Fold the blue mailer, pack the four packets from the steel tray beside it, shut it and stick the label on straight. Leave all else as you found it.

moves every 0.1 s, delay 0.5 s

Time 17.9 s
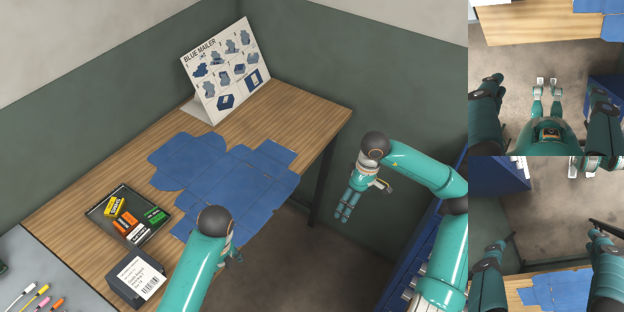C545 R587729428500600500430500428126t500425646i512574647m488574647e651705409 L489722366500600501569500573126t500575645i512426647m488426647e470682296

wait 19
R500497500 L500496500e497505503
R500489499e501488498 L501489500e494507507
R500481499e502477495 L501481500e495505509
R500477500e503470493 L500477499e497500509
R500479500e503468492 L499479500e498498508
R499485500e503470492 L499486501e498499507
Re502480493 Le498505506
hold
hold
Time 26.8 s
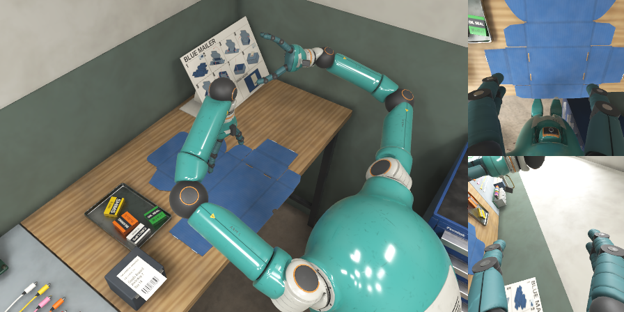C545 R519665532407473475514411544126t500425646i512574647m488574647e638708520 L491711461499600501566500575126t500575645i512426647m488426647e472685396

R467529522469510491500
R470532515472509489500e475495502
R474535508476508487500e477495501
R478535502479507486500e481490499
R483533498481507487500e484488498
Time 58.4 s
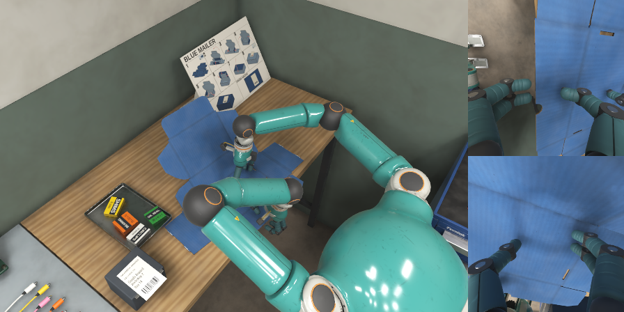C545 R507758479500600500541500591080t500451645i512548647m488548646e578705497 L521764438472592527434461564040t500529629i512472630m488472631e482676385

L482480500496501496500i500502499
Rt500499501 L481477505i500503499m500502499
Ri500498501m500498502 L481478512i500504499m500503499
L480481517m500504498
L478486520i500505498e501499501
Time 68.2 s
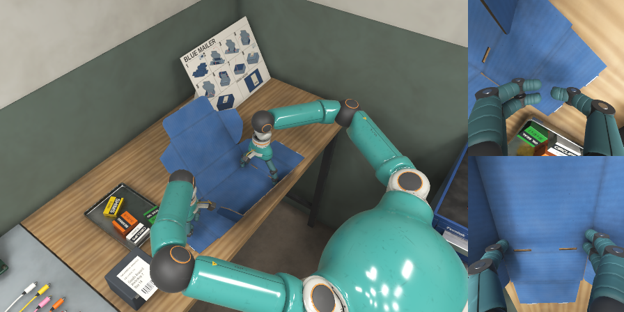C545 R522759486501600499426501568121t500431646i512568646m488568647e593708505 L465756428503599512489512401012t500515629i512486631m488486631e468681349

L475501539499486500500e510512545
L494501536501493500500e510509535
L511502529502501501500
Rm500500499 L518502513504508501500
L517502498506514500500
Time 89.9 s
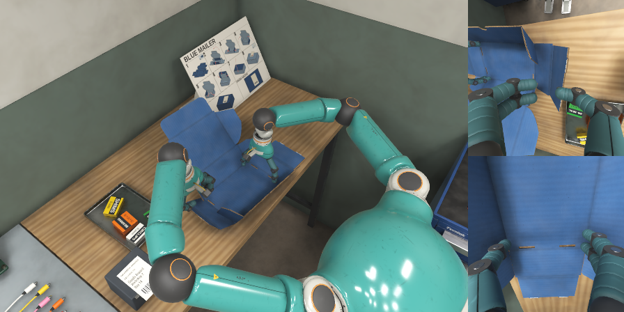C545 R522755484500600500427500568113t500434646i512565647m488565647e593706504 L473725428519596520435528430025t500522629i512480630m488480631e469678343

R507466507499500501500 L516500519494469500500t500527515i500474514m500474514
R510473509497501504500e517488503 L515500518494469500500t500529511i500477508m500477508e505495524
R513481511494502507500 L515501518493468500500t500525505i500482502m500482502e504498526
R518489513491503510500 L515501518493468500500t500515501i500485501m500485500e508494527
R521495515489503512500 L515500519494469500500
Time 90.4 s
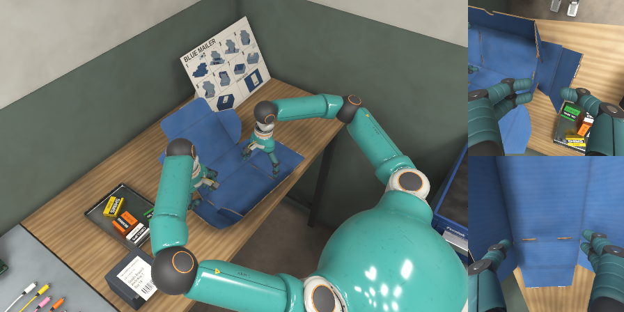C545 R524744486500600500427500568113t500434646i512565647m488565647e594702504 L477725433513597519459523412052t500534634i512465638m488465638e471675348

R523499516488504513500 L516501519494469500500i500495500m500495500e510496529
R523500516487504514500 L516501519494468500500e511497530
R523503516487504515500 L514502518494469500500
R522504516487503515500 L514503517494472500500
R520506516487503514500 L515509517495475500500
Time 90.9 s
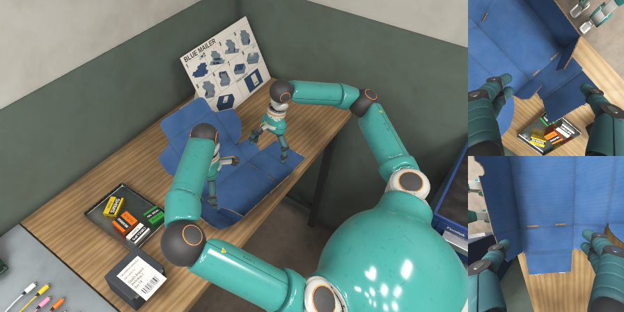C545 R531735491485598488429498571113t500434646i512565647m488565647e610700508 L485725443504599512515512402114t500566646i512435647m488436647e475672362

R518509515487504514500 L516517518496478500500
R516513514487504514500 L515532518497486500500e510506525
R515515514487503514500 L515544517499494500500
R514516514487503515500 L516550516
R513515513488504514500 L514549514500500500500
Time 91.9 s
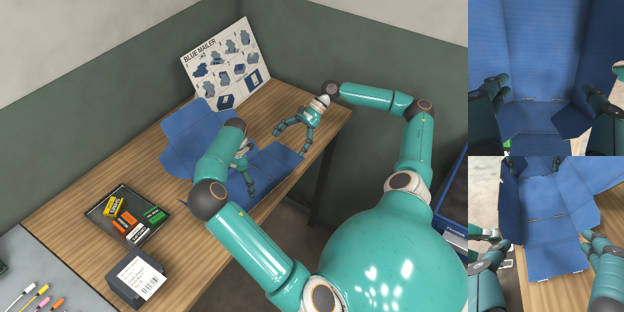C545 R550742507436561454442499581113t500434646i512565647m488565647e655708504 L501749462500600500573500432116t500567645i512434647m488434647e485678390

hold
R500500500t500497499i500502499m500502499 L500500500
Rt500488496i500512496m500512496
Rt500476489i500525490m500525490
Rt500469483i500532485m500532485
Rt500476485i500527485m500527485
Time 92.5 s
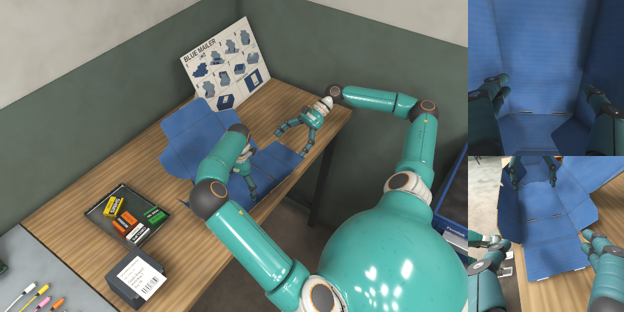C545 R550743507434559453442500582113t500434646i512565647m488565647e656708503 L502752462500600500573500432116t500567645i512434647m488434647e485679391

Rt500486490
Rt500494495
Rt500497497
hold
R499505497499501503500 L500505500
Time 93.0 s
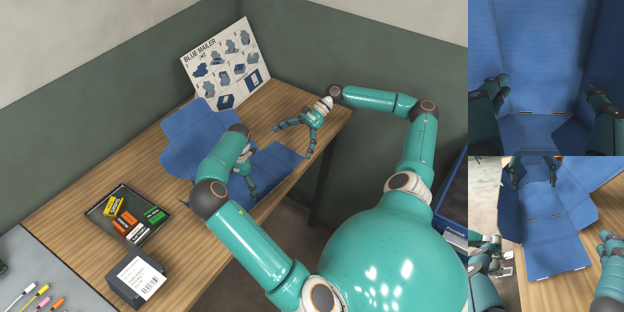C545 R550743507434559453442500582126t500404631i512596634m488596634e656708503 L502752462500600500573500432116t500567645i512434647m488434647e485679391

R499514493496503507500 L500513501e501503503
R499522491494504509500e508500496 L500519501
R498524490493504510500e508505497 L501520501
R488520490495504508500e501517502 L500516501
R472517490e488530510 Lt500501500
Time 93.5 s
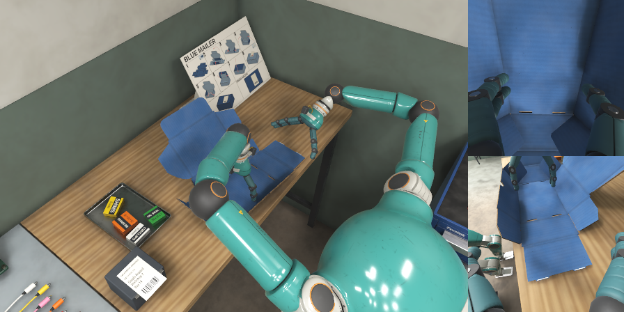C545 R550743507434558453442500582126t500398626i512602629m488602629e656708503 L502752462500600500573500432116t500567645i512434647m488434647e485679391

R462509498e476535513 L500511500
R461500509500502500500e472530512
R465494514500504500500e474517509
R465491511500507500500e474507508 Lt500501500
R470494506e479502506
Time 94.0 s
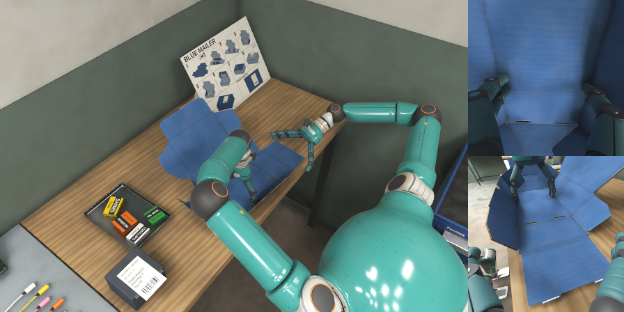C545 R544754501423544453448500585126t500398626i512602629m488602629e657715504 L502758463499600501573501432115t500566645i512434646m488434646e485681393

R480500501500499500500
R490506498500493500500
R497510495500488500500
R503509492500486500500
R509506489500486500500 Lt500502500
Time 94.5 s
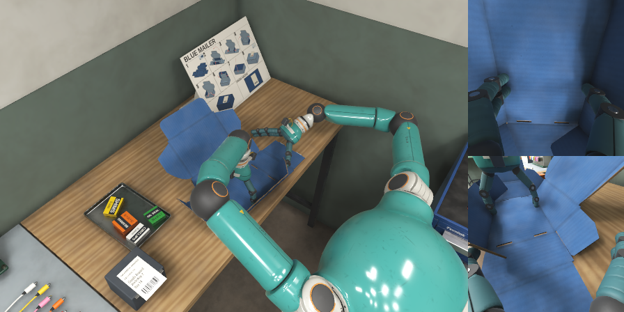C545 R526752505420544458453500588126t500398625i512602629m488602629e643724509 L502758463499600501573501432115t500567646i512434646m488434646e485681393

R515502483500488500500 Li500499501
R521498477500492500500 Lm500499501
R525498470500493499500i500496503
R526501466499492498500i500494505m500498501e522488496 Li500498500m500499500
R518501465498490497500i500493506
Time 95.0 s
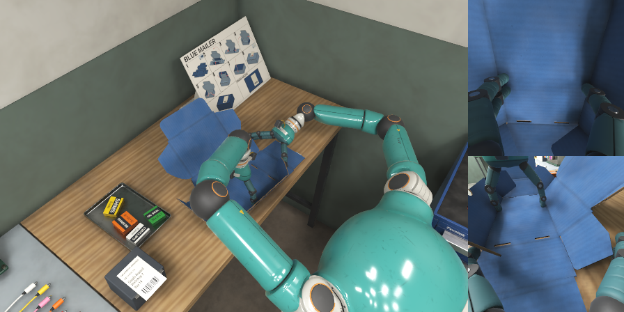C545 R525755502429543444438500578126t500398625i512602629m488602629e636729510 L502758463499600501573501432115t500567645i512434646m488434646e485681393

R506496467498488498500i500495503
R493494472499485499500m500502499
R481497478499484499500i500497502
R485500494
R504503518500504499500i500502499
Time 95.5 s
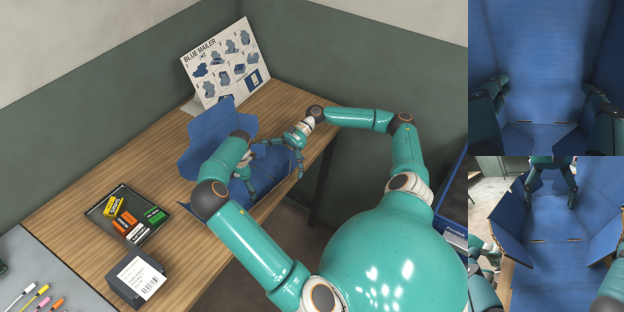C545 R536753489437544436428497569126t500398625i512603628m488601629e644726508 L502758463499600501573501432116t500567646i512434647m488433647e485681393

R511505536500514500500i500503498 Lt500502499i500498499
R498505543499517500500i500503498
R482503541499515500500e496498501 Lt500503499
R472500533500514500500 Lm500501500
R468498523500514500500
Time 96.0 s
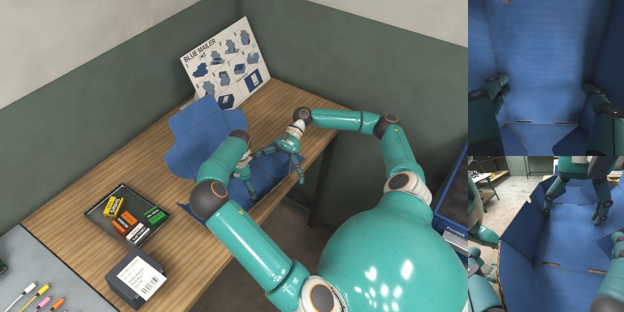C545 R533751479451544424416499554126t500398625i512599631m488603629e634729510 L502758463500600502573501432116t500567646i512434647m488434647e485681393

R467497514500514500500 Li500500501
R470496502500514500500 Lt500502500
R476497486500515500500 Li500501501
R489500484500508500500 L500509499i500501500
R504504497500495500500 L501505499
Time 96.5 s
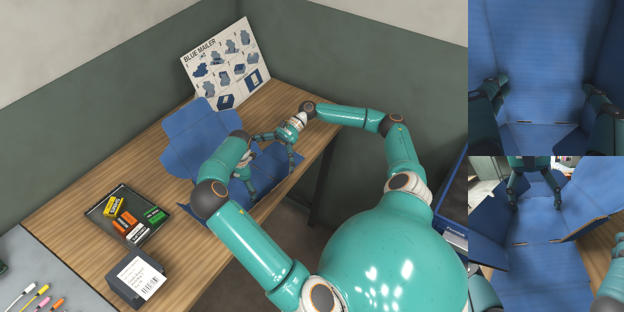C545 R527752499432543441434500575126t500398625i512602629m488603629e637727510 L502758463499600501573501432117t500567645i512433646m488434646e485681393

R512507510500486500500 L501501499
R515508514500483500500 L500497500i500502501m500501501
R516506513501483500500 L500493500
R516506512501483500500 L500490500t500501500i500501500
R512504509500487500500 L500491499t500499500
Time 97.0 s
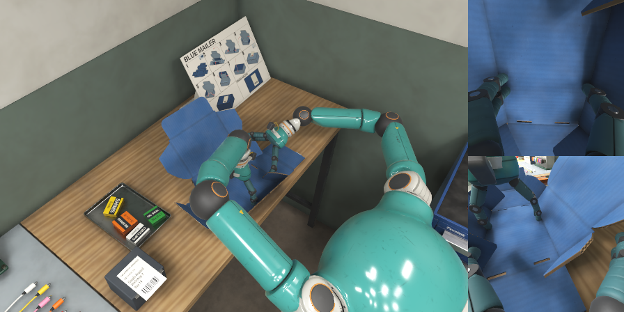C545 R516751496423544454449500586126t500398625i512602629m488603629e634726510 L502758463500600501573501432117t500567645i512433646m488434646e485681393

L500496500
R501501501500498500500 Lt500498500i500499500
hold
hold
R500501500502497498500 Lt500492500i500509500m500507499
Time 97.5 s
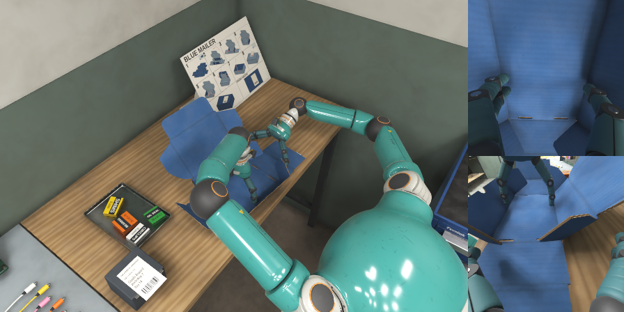C545 R525754503441543432424499565126t500398625i512602629m488603629e626732510 L502755463500600500573500432117t500569645i512435647m488434647e485680392

R501502500503494497500 Lt500488500i500512500m500511499
R501503499504493497500 L500501500t500489500i500512500m500511500
R501503498504493497500 Lt500493500i500511500m500511500
R501502498504494497500 Lt500495500i500505500m500506500
R500502498503494498500e490494500 L501501500t500496500i500505500m500505500
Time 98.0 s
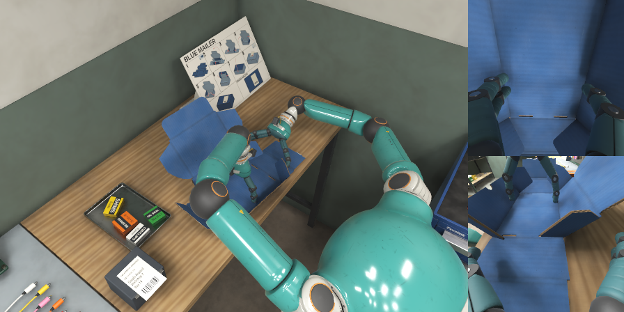C545 R525755503443544431423499564126t500398625i512602629m488603629e625732510 L502754463500600500573500432115t500567645i512434647m488435647e485680392

R499503496503495498500 L501501500500499500500t500500501i500501500m500501500
R497502495502496499500 Lt500496501i500509500m500509500
R495502494501497499500 Lt500499500i500502500m500502500
R494501493 L501500501t500496500i500503500m500503500
R493501492 Lt500498499i500498500m500497500
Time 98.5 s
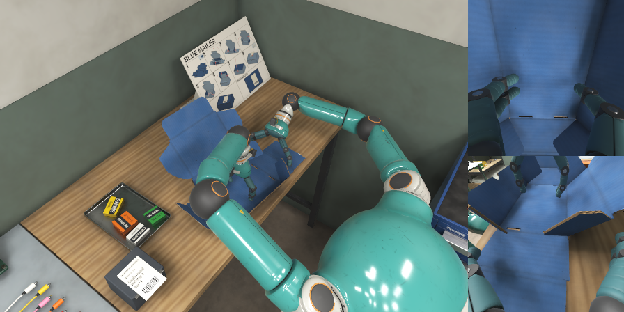C545 R526756502455552427415500553126t500398625i512602629m488603629e618730510 L502755463500600500573500432086t500553645i512450647m488450646e485680392

R492501491501500500500 L501502500i500498500m500498500
R492501491 L500510500
R493501490 L499517500
R501500489 L500513500
R510499486
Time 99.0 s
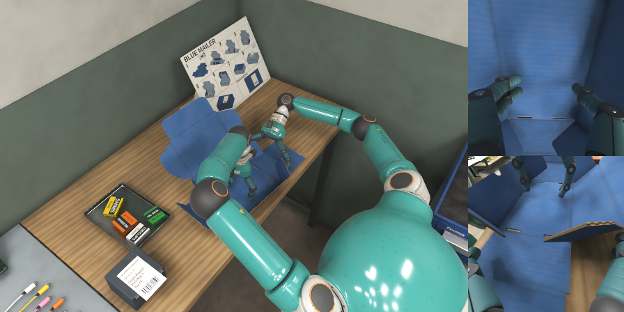C545 R524757499459554427413500549126t500398625i512602629m488603629e615730510 L503755463500600500574500433079t500550646i512454647m488454647e485680393

R514500486 Li500498501
R513500486500500500500 Lm500499501
R506499486499505500500 Lm500498501
R499499487499510500500e519493501
R494499487500513500500 Li500498501
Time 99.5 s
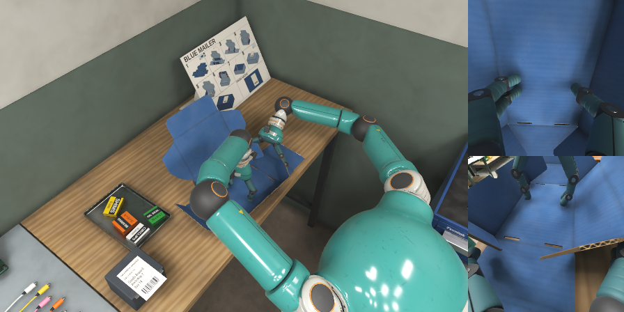C545 R523757493459555427413499549126t500398625i512603628m488603629e617730510 L503758463499600502574502433079t500549645i512453646m488453646e485681393

R492499487500514500500
R494499490500509500500 Lt500501501i500497501
Lm500497501
R497500498
R497500498i500498502
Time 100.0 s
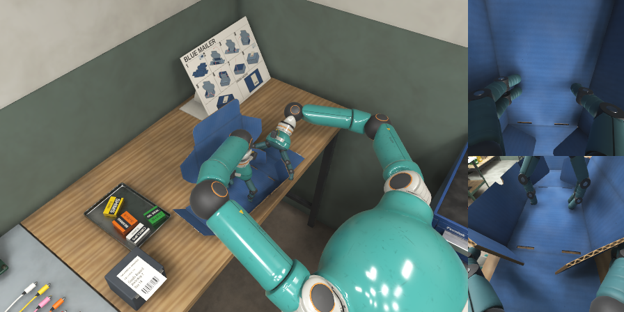C545 R525757487451554432419500559126t500398625i512603628m488603629e625729511 L503758463499600502574502433079t500549645i512453646m488453646e485681393

Li500496501
Rm500495503
R498499499i500498502m500494504
R498498501500498501500m500495503 Li500496500m500496500
R498497502m500496502 Lt500502499
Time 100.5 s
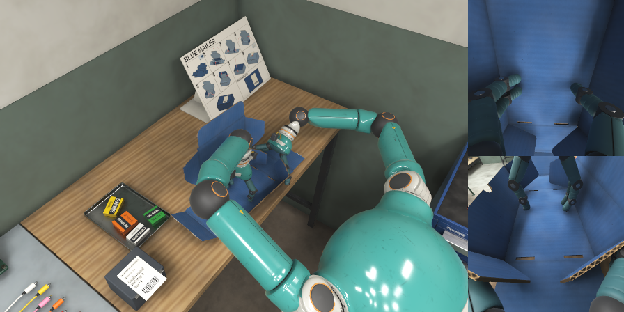C545 R524756485443554438427500568126t500398625i512604627m488603629e630727510 L503758463499600501574502433079t500549646i512453647m488453647e485681393

R498496503500499501500m500496502
R498496503500499501500t500504503i500494504m500498501
R499496503499499501500i500495504 Lt500501500i500496500
R499497503499499502500t500505504 Lt500499500
R499497502498500502500t500504503m500498501
R499497502498500503500t500503503i500497502
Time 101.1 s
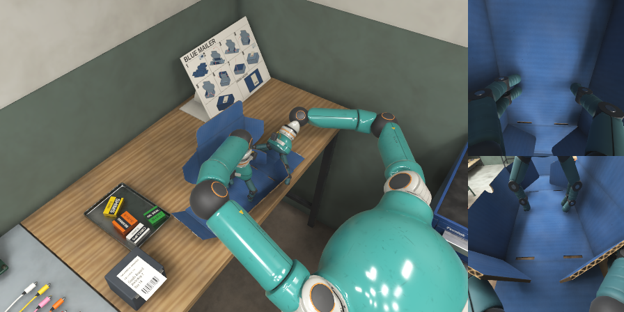C545 R524756485443553438426500568126t500398625i512605627m488596633e630727510 L503758463499600501574502433079t500548646i512453647m488453647e485681393

R500496502497500503500
R500496502497500503500t500502502i500496503m500498501 Lt500499501i500496501
R500496501497500503500t500503502i500496502 Lm500497501
R499496501497500502500t500503502i500496502m500498501
R499496501497500502500t500503502i500496502m500498501
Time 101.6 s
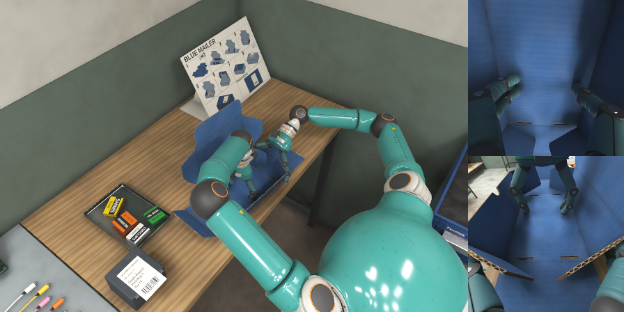C545 R524754486442550436426500567126t500402629i512601629m488594634e630728510 L503758463499600502574502433081t500550645i512452646m488452646e485681393

R500496501497500503500t500503503m500497502 Lt500499500
R500497501497500503500t500504503i500498501m500497502 L499508500
Rt500505504i500498502m500496503 L499503500
Rt500505504i500497502m500493504 L499496501
Rt500505503i500496502m500492504 L499490501
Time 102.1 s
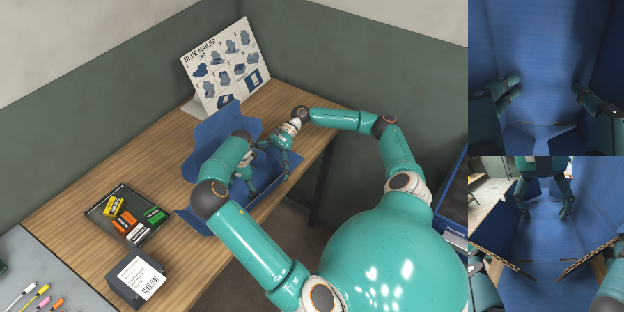C545 R524751486439544434426500567126t500404631i512596632m488591635e632730510 L503758463499600501574502433081t500550646i512452647m488452647e485681393

R500500500t500505503i500495503m500491505 L500486500i500501500m500501500e503493499
L500490499i500503499m500502499
Rt500501501i500499500
Ri500497502m500497502 Lm500502500
Rt500500501i500499501m500499501 Lm500501500
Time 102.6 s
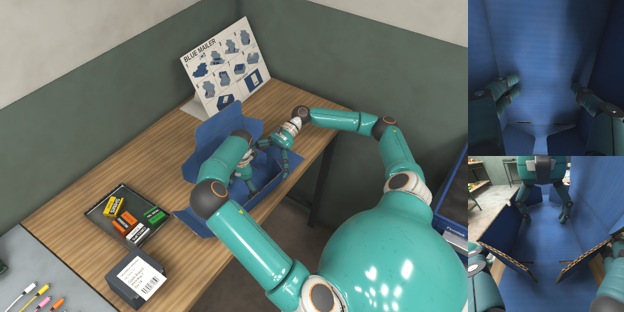C545 R524750487438539432426500567126t500408634i512593634m488587638e632731510 L503757464500600500574500433083t500549646i512449647m488450647e485681393

Rt500500501i500500501m500501500 L499497499
Rt500500499i500499500m500502499 L496482493501500499500
Ri500499500 L491466487502500498500
Rm500501499 L485464480504501497500
Ri500501500 L480472476505501496500e484489462
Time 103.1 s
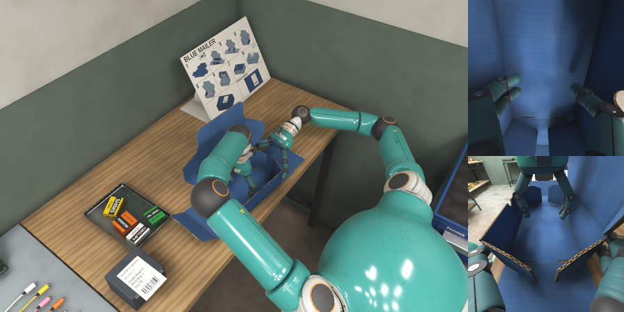C545 R524750487438539432426500567126t500409635i512589636m488584640e632731510 L503753463500600500574500433080t500549646i512452646m488452647e485679392

Rt500500501 L474483470506500494500e479496454
L469491467508500492500e475505447
L466496465509500491500e475512444
L467497465508500491500e480515446
L473503470508500492500e485516454
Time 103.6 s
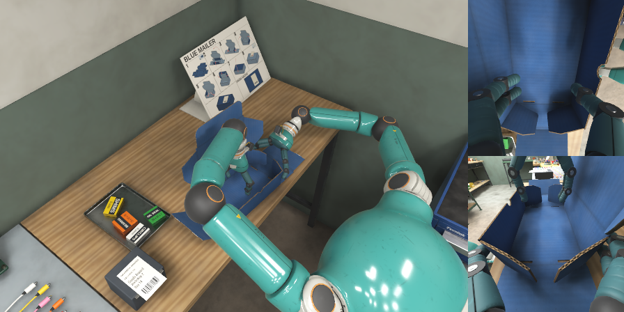C545 R524750487438539432426500567126t500408633i512590636m488587639e632731510 L498741457504600504573500432080t500549646i512452646m488452647e480674379

L480512478507500493500
L489524489506500494500
L497533497504500495500
L506526507
Ri500499500 L514514515
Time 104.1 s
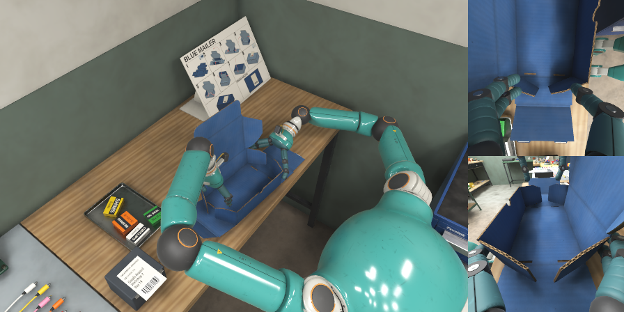C545 R524750487438539432426500567126t500407634i512592635m488587638e632731510 L482737439518596520573500432080t500549646i512452646m488452647e469679351

L518506519e502497520
Rm500501500 L518502519e504493518
L518500519
L518500519t500501500
L519500520501500500500i500501501
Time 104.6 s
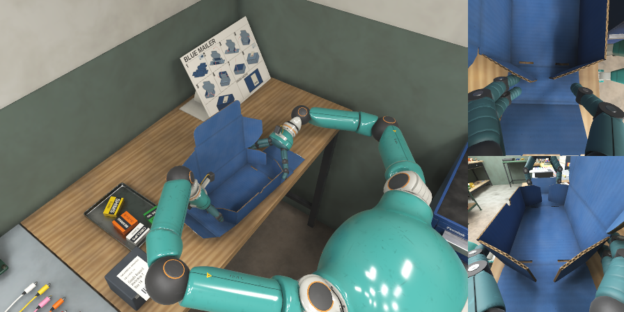C545 R524750486438539432426500567126t500407634i512592635m488587638e632731510 L479748436526593527573500432080t500549646i512452646m488452647e466686346

L516500516
L497497496
L477492476500502501500
L475484473501510505500i500499500e498496473
L484478481502519510500
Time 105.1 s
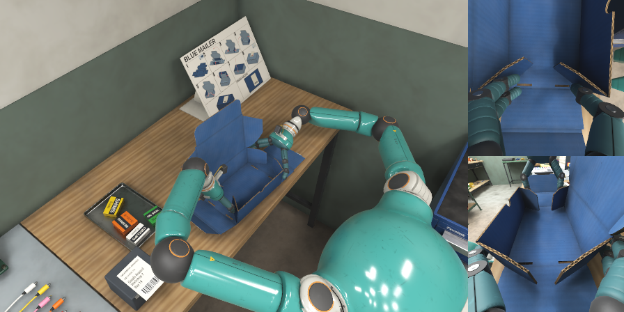C545 R524750487438539432426500567126t500407633i512593634m488589638e632731510 L488750446525593527573500432079t500549646i512452646m488452647e467684357

L492474488503525514500i500498499
L494473490503527516500
L494472490503528516500
L494472490503528516500i500500499e506488494
L494472491503528516500i500501500
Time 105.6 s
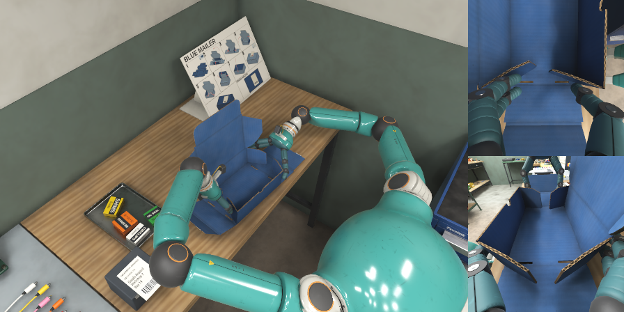C545 R523750486438539432426500567126t500407634i512593634m488589638e632731510 L484745441523594526566505425079t500549646i512453647m488452647e467683351

L495474491502526514500
L497484494501516509500
L499495498
hold
hold
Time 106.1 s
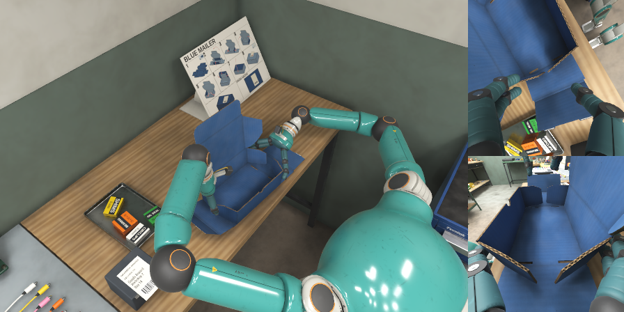C545 R524750487438539432426500567126t500407634i512593634m488589638e632731510 L481731436509597524523521405080t500549646i512452646m488452647e469679348

Ri500499501 L492504488506511497500t500493495i500509493m500508494
Rt500501500i500501500 L483507477512523495500t500488490i500513488m500512489
Rt500498499i500502499m500502499 L478509471514527494500t500489490i500514485m500514485
Rt500497497i500503498m500503497 L479509471514527493500t500487488i500511490m500512489
Rt500495496i500504497m500505496 L480510473514526493500t500491492i500511495m500511494
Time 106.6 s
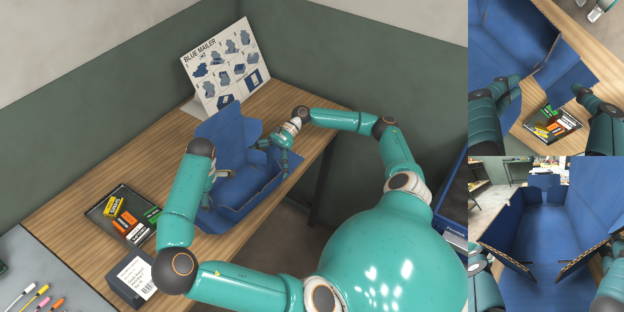C545 R524750487438539432426500567126t500407634i512593634m488589638e632731510 L479724433501597524496524403080t500549646i512452646m488452647e470677346

Rt500495495i500506496m500509493 L481513474515524493500i500510499m500510498
Ri500506496m500507495 L485521474516520491500t500497498i500506499m500506499
Ri500506496m500504497 L490529474518515489500t500496500i500505500m500506500
Rm500502499 L497538478520508485500t500495500
Rt500502501i500501499 L503541484520502484500i500500499m500500499
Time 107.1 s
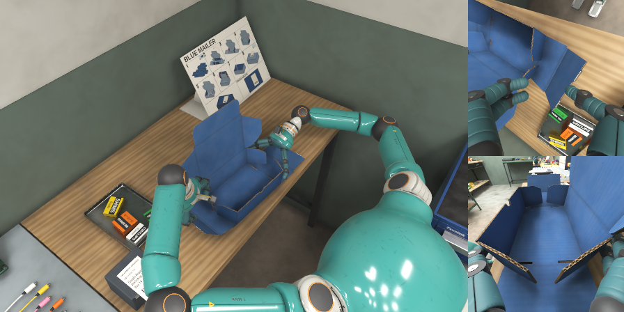C545 R524750487438539432426500567126t500404632i512595633m488590637e632731510 L471728421523589539462546420047t500533633i512470631m488469632e468689324

Rt500503502i500497502m500497502 L505528494514500488500t500495499i500502499m500501499
Rt500504503i500495503m500495503 L506511503507500494500t500498500i500501500m500501500
L507503507503500497500t500498499i500502500m500503500
Rt500504503m500497502 L508502507502500498500t500495497i500506498m500506498
Rt500504503m500497502 L508502507502500498500t500499500i500501500m500501500
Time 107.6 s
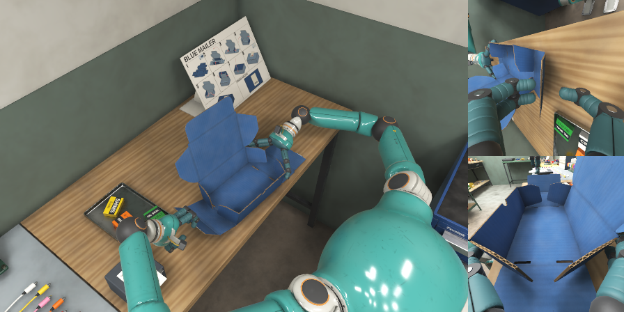C545 R524750487438539432426500567126t500400627i512602629m488596633e632731510 L466740409550569553454573449031t500527630i512478631m488479631e471697312

L507503508503500498500i500499501m500498501e496509503
Rt500504503i500499501m500497501 L507504508503500497500e496516500
Rt500502502m500499500 L510503509502500497500i500498501m500497501e496518500
L515499515502500498500i500499500
Rt500501501i500499501m500501499 L519496520502500498500i500499500
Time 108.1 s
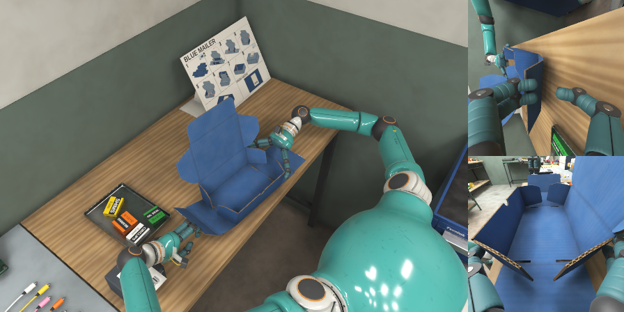C545 R524750487438539432426500567126t500403629i512597632m488593635e632731510 L470748410557553563465585461024t500522628i512481630m488481630e471700310

Rm500501499 L521494523
Rm500501499 L521495522501500499500
Rt500501500m500501499 L521494522502500499500
L521493522502500499500
Rt500500501i500499501m500501500 L519491521502500498500i500501500m500501500
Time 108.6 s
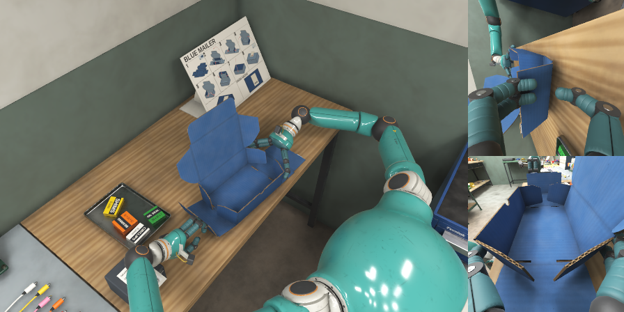C545 R524750487438539432426500567126t500404631i512597632m488590636e632731510 L475748415559547565468588465026t500522629i512479631m488479631e469706310

Rt500500501 L518491519
L515492517
L513494514499500501500
L511497512497500503500
L508499509497500503500i500499500m500500501
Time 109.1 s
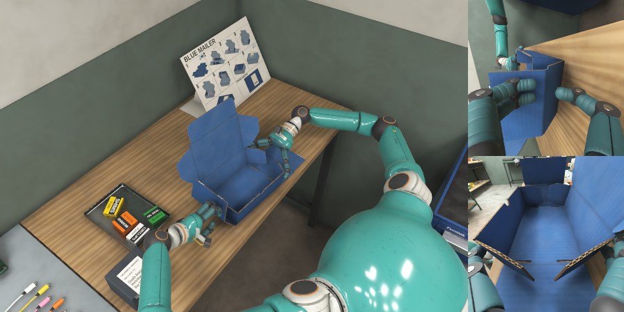C545 R524750487438539432426500567126t500404630i512598632m488590635e632731510 L486745427561544566470590468026t500522629i512479631m488478631e466709316

Rt500501500 L505500505498500502500
hold
Ri500498501
Lt500499500
Rt500504503i500496502m500497502 L500501500498500502500
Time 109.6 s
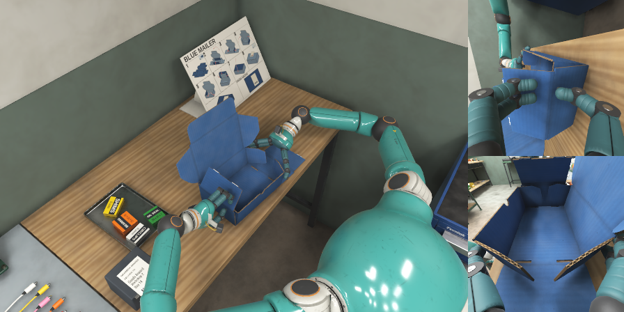C545 R524750487438539432426500567126t500403630i512598631m488592635e632731510 L493741436561544566470590467025t500522629i512480630m488480630e463711323

Rt500505504i500496503m500496502 L501502500495500505500
Rt500506504m500496502 L501502500491500508500
Rt500506504i500497502m500496502 L501503500490501509500
Rt500506504i500496502 L501503501490501510500
Ri500496503m500495503 L502504501489501510500m500501500
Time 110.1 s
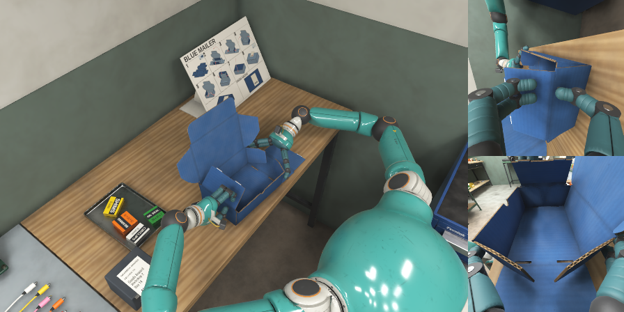C545 R524750487438539432426500567126t500403630i512598631m488592635e632731510 L495741437560547565468588465025t500522629i512479631m488480631e463710325

Rt500506504i500496502m500495503 L502504501489500510500
Rt500507504i500496502m500494503 L502505501488500510500
Rt500507505i500496503m500493504 L502506501487501511500
R499501499500500500500t500507504i500496502m500491504 L502506501487501512500
Rt500507504i500496503m500491505 L502507501486500513500m500502500
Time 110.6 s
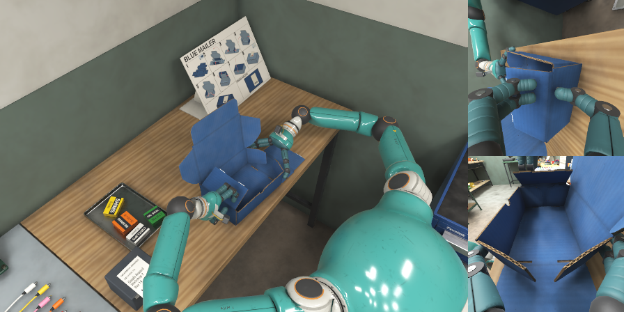C545 R524750487438539432426500567126t500406632i512595633m488588637e632731510 L495742437551565556456576453025t500521629i512479631m488479631e462706329

Rt500507504i500496502m500490505 L502507501486500513500
Rt500502502i500499501m500493504 L501507501486500513500i500500501
Rt500499500i500498501m500497502 L501507500486500513500
Rm500499501 L501507500486501512500e506488531
Ri500499500 L500507500486501512500m500500501e508487532
